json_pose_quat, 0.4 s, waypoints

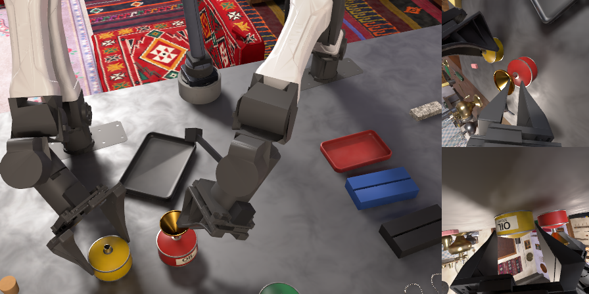R 366 -309 832, 74 39 -55, -47 88 0, 75. L 386 -174 870, 7 -59 -80, 3 80 -59, 20. Camera 827 -305 1519, -64 28 -72, 40 92 0
{"right": {"position": [0.366, -0.309, 0.832], "rotation": [0.461, -0.211, 0.854, 0.114], "gripper": 0.075}, "left": {"position": [0.386, -0.174, 0.870], "rotation": [0.041, 0.004, 0.949, -0.313], "gripper": 0.020}}

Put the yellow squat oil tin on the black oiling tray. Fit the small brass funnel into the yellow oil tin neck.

{"left": {"position": [0.386, -0.175, 0.869], "rotation": [0.040, 0.002, 0.949, -0.313]}}
